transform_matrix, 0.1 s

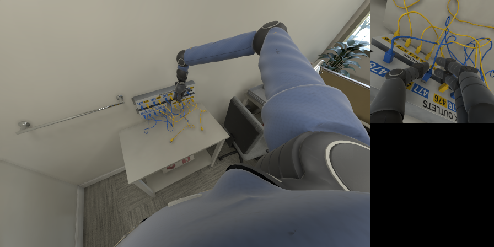R 884 -376 239, 20 0 -98, -50 86 -10, 12, tips 0 -18 176, 15 17 178, -15 16 178. Base. Head -27 51. Camera 126 -42 926, 56 -28 -78, -45 -89 0
matrix: -0.843 -0.498 0.204 0.884 -0.509 0.861 0.002 -0.376 -0.177 -0.102 -0.979 0.239; gripper: 0.012; thumb: 0.000 -0.018 0.176; index: 0.015 0.017 0.178; middle: -0.015 0.016 0.178
base: 0.000 0.000 0.000
head: -0.470 0.889

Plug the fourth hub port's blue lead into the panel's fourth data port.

matrix: -0.844 -0.496 0.204 0.883 -0.506 0.862 0.001 -0.377 -0.177 -0.102 -0.979 0.239; gripper: 0.004; thumb: 0.000 -0.014 0.176; index: 0.015 0.012 0.178; middle: -0.015 0.011 0.178
base: 0.000 0.000 0.001
